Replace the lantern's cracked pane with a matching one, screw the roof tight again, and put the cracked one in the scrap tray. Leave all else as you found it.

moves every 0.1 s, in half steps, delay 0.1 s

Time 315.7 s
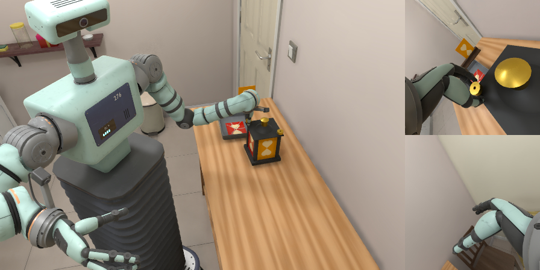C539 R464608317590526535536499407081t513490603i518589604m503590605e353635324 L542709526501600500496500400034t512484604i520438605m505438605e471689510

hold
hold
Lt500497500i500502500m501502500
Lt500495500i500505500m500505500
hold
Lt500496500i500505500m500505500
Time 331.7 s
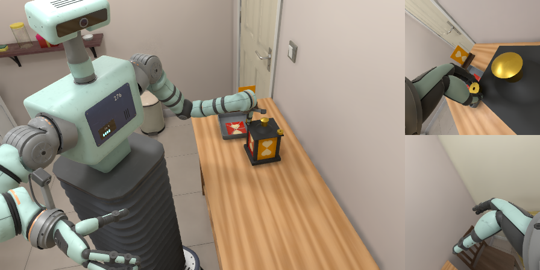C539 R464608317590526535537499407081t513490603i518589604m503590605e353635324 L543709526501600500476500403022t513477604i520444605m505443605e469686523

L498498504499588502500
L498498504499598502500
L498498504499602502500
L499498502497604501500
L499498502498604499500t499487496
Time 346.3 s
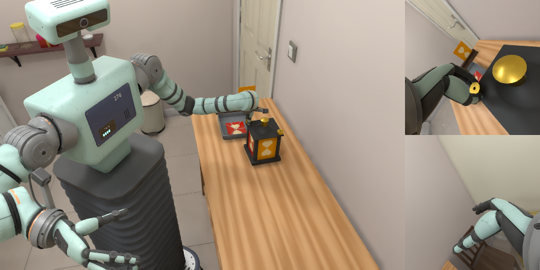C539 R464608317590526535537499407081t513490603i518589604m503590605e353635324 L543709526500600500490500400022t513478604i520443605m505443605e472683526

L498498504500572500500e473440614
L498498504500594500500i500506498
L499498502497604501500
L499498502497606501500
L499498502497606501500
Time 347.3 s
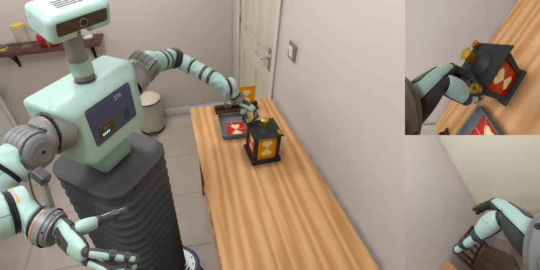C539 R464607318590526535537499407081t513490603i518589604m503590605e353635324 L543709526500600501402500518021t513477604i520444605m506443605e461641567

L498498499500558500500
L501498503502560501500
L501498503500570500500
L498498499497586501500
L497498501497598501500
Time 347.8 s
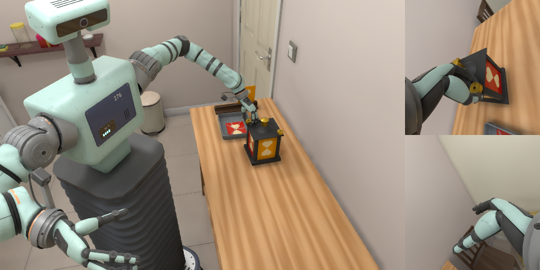C539 R464608317590526535537499407081t513490603i518589604m503590605e353635324 L543709527500600501430499572021t514477604i521443605m506444605e467633567

L498498499498604499500
L498498499500604500500
L498498499502604501500
L498498499502588501500
L497496501502560501500
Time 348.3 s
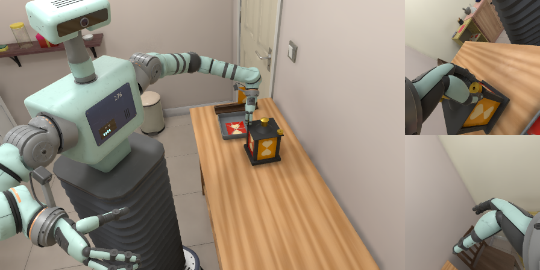C539 R464607318590526535536499407081t513490603i518589604m503590605e353635324 L543709526500600499510501600021t513477604i520443605m506443605e481646555

L497496501502532501500
L497498501502512501500
hold
hold
hold
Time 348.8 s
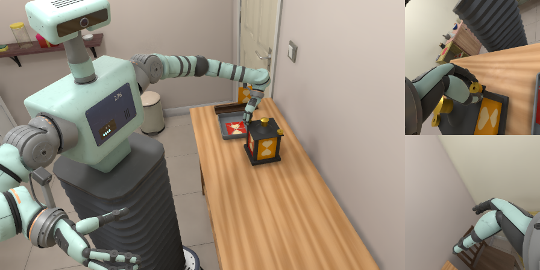C539 R464608317590526535537499407081t513490603i518589604m503590605e353635324 L543709526500600500548500588021t513477604i520443605m506443605e488647550

Lt500494498i499503499m500503499
Lt501500500i500501500m500501500
Lt500501500i500499500m500499500
Lt500501500i500498500m500498500
Lt500502500i500497500m500497500
Lt500502500i500497500m500497500
L497496501t500504500i500497500m500496500
Lt500504500m500498500
hold
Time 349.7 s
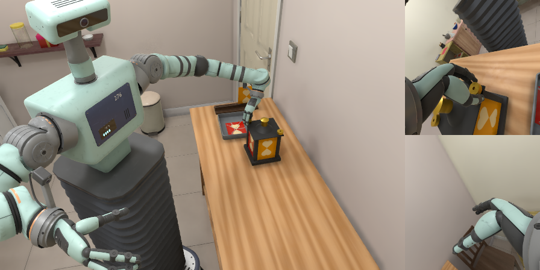C539 R464608317590526535537499407081t513490603i518589604m503590605e353635324 L543709526500600500548500588031t513482604i521439605m506438605e488647550

hold
L498498499500478500500
L498498499500440500500
L497496501500412500500m500499500
L496496503499404497500
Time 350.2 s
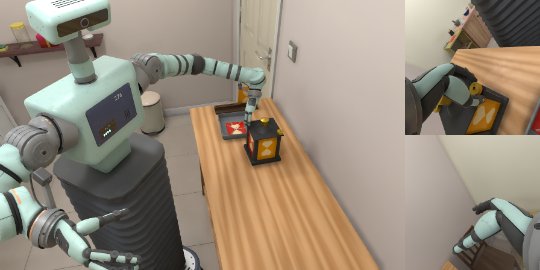C539 R465608317590526535537499407081t513490603i518589604m503590605e353635324 L543709526499600500519500598033t513484604i521438605m506438605e483647554

L496496503499402497500
L498496499500402500500e441456542
L499496497500408500500
L501498498501414498500
L500498500499426497500
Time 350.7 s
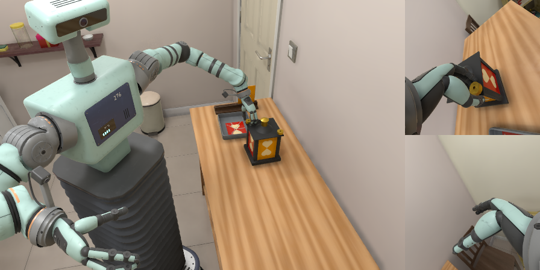C539 R464607318590526535537499407081t513490603i518589604m503590605e353635324 L543709527499600501434498575034t513484604i520438605m506437605e468637566

L497498496499440497500e519436498
L496498494498446499500
L499498497498442499500i499499500
L501498503501430498500
L502496505501416498500
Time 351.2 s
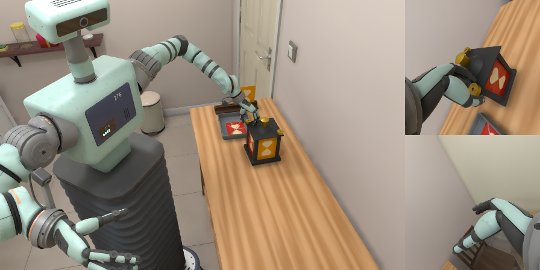C539 R464608317590526535537499407081t513490603i518589604m503590605e353635324 L542710526499600500403499526034t513484604i520438605m506437605e466630568

L503496504501408498500
L502496501501404498500
L503498499501402498500
L501498498502402501500
L501498498502402501500
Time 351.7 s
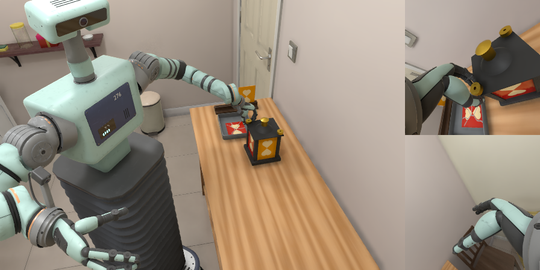C539 R464608318590526535536499407081t513490603i518589604m503590605e353635324 L543709527501600499419500441034t513484604i519437605m506437605e463655560

L500498500502404501500
L498498499502416501500
L499498497502442501500
L499498497501466503500e512544435
L498500499501486503500
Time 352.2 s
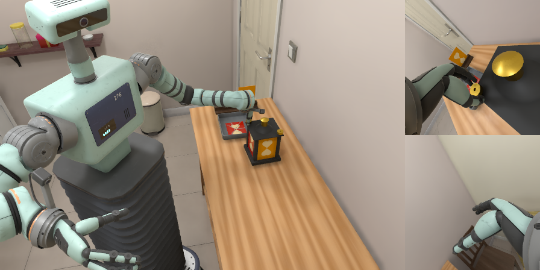C539 R464608317590526535536499407081t513490603i518589604m503590605e353634324 L543709526501600500479500402034t513484604i519437605m506437605e471676538

hold
L497498501
hold
Lt500495500i501504500m500504500
hold
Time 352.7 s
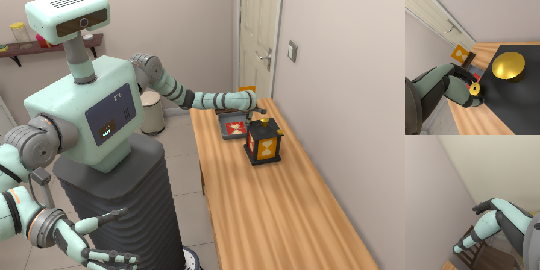C539 R464608317590526535536499407081t513490603i518589604m503590605e353635324 L543709526500600500483500402034t513484604i520437605m506437605e472679533

Lt500495500i500504500m500504500
Lt500496500i500504500m500504500
Lt499500500i500502500m500502500
Lt500496499
Lt501491498i499502500m500502499
Lt501487497i499504499m500504498
L499496502500516500500
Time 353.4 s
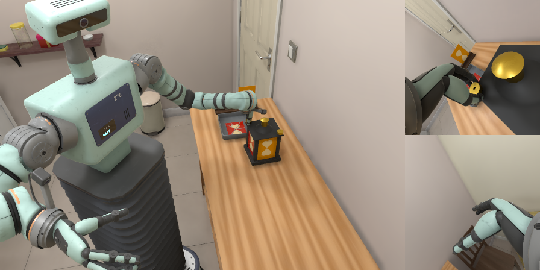C539 R464608317590526535537499407081t513490603i518589604m503590605e353635324 L543709526500600500483500402024t513479604i520443605m506442605e472679533

L499496502500550500500t501487496i499505498m499505498
L498496504500578500500t501486496i499506498m499506498
L498498504500592500500t501485495
L498496504497596501500
L498496504497598501500
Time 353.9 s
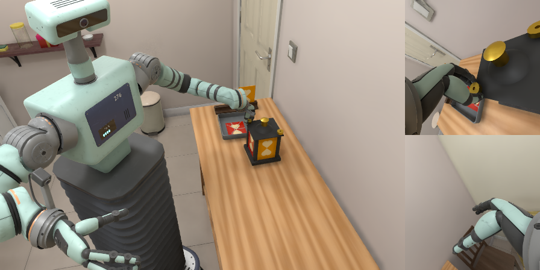C539 R464608317590526535537499407081t513490603i518589604m503590605e353635324 L543709526500600501436501423021t514477604i519443605m505443604e467665552

L499498502500598500500
L499496502500598500500t499486496
L499496502498592499500e501404534
L500498500497582501500
L500498500497570501500
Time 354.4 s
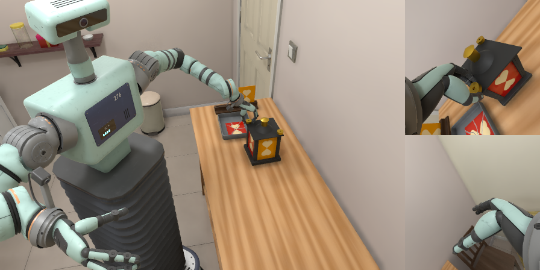C539 R464607317590526535537499407081t513490603i518589604m503590605e353635324 L543709526500600501400500503021t514477604i519443605m505443604e462641567

L498498499497560501500
L498498499500554500500e553418484
L501496503501548498500e521472493
L503496504500550500500
L502496501499564502500
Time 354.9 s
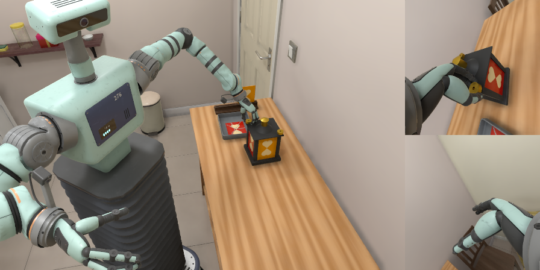C539 R464608317590526535537499407081t513490603i518589604m503590605e353635324 L543709526500600501417500556021t514477604i519443605m505443604e472622566

L500496500498580499500
L500498500498592499500
L500498500499598502500
L499496497499598502500t498487496i500508498
L497496496500594500500t497486496i499510498m501507498
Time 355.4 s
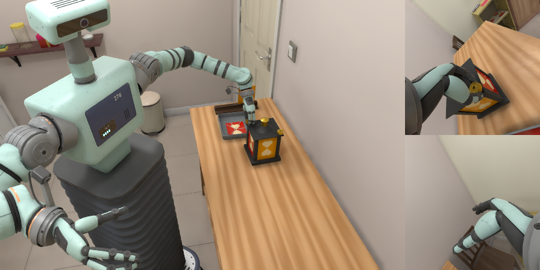C539 R464607318590526535536499407081t513490603i518589604m503590605e353635324 L543709527500600500479500598021t515476604i519442605m504443604e473642562

L496496498502572501500
L496496498502546501500
L496496500502522501500t494485495
hold
L496496500500502500500
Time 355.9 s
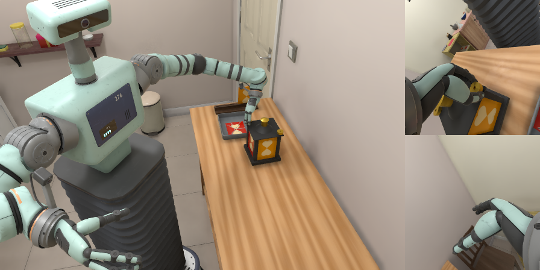C539 R465608317590527535537499407081t513490603i518589604m503590605e353635324 L543709526500600499534501594020t517477604i519443605m505445604e485646553

hold
Lt495489497i500506499m500504499
L496496500t498496499i500502499m500501499
Lt500501500i500499500m500499500
Lt500501500i500499500
Lt499502500i500498500m500498500
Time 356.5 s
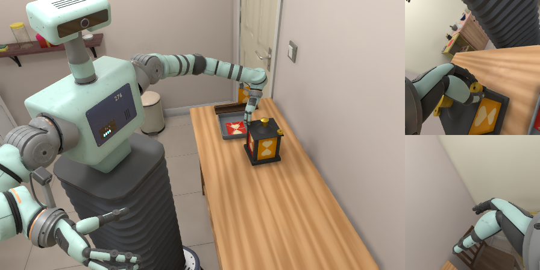C539 R464608317590526535537499407081t513490603i518589604m503590605e353635324 L543709526500600499534501594022t517478604i520442605m504444604e485646553

Lt499502500i500497500m500497500
Lt498506500i500494500m500494500
Lt497512500i500489500m501487500
Lt497516500i500485500m501484500
Lt498518500i500483500m501482500
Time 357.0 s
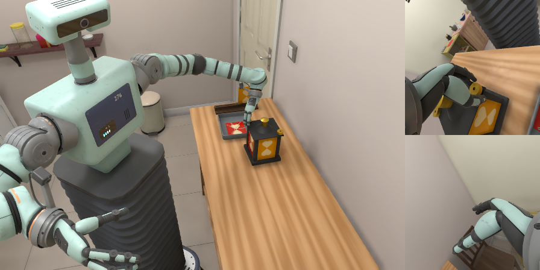C539 R464608317590526535537499407081t513490603i518589604m503590605e353635324 L543709526500600499534501594041t515487604i520433605m505433605e485646553

Lt498515500i500487500m500486501
Lt499509500
Lm500497500
hold
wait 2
L498494499
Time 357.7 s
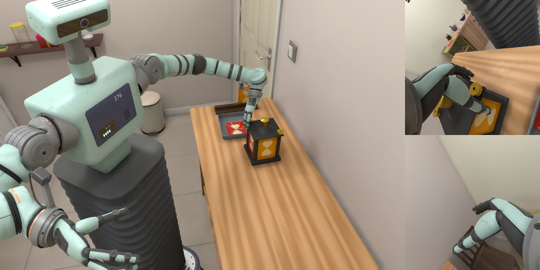C539 R464608317590526535537499407081t513490603i518589604m503590605e353635324 L543709526500600499535501594075t513504605i520417605m505417605e485646553

L498480499
L497464501
L496450498
L493438492
L482430478500498500500
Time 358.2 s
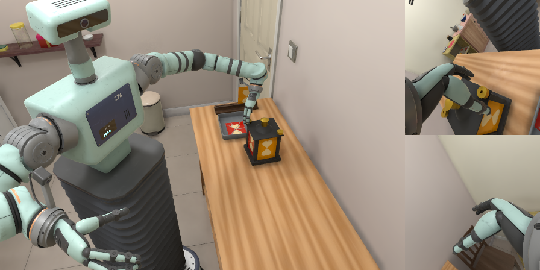C539 R464608317590526535537499407081t513490603i518589604m503590605e353635324 L543701526500600500534500594075t513504605i520417605m505417605e484642555

L471430463498492499500e474442530
L467440459495476497500
L469450463493460496500
L476466472492452494500
L484476483491446491500
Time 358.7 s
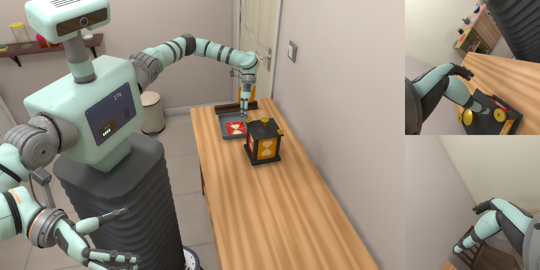C539 R464608317590526535537499407081t513490603i518589604m503590605e353635324 L536685516503600498513502599075t513504605i520417605m505417605e476628563

L488484488491442491500
L489488490491444491500
L491490491494444490500
L491490491496442489500e452480516
Re503502499 L492492489497444487500e456498512
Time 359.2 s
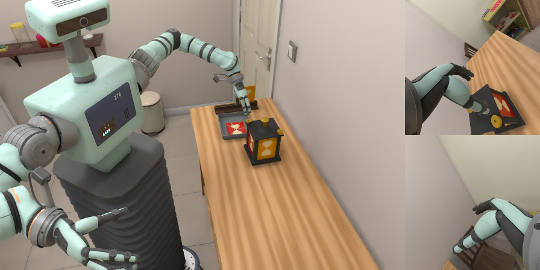C539 R464607318590526535537499407081t513490603i518589604m503590605e353635324 L533682513514599496460509591075t513504605i520417605m505417605e460623570

L492492489497446487500e459534506
L495494491498458490500e464548505
L498500495499470493500e481546497
L501500498500478496500
L500500500502486496500
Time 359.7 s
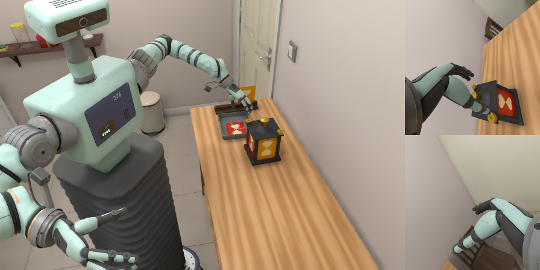C539 R464607317590526535537499407081t513490603i518589604m503590605e353635324 L532681511523597502428516568075t513504605i520417605m505417605e450630572

L500500500501494498500
hold
hold
hold
hold
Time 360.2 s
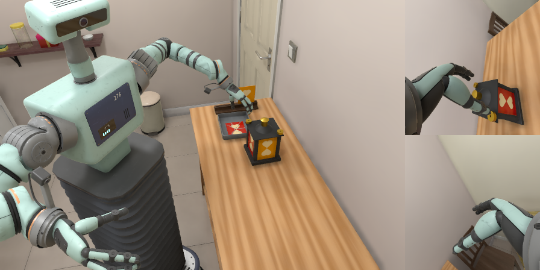C539 R464608317590526535537499407081t513490603i518589604m503590605e353635324 L532681511524597503426516565075t513504605i520417605m505417605e449633572

hold
hold
hold
hold
hold
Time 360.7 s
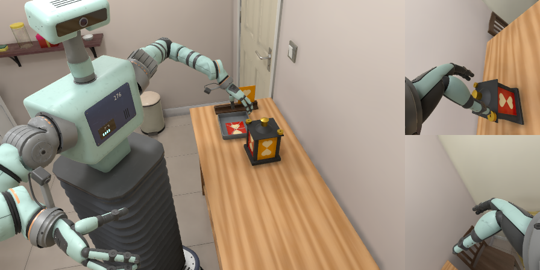C539 R464608317590526535537499407081t513490603i518589604m503590605e353635324 L532681511524597503426516565075t513504605i520417605m505417605e449633572

done
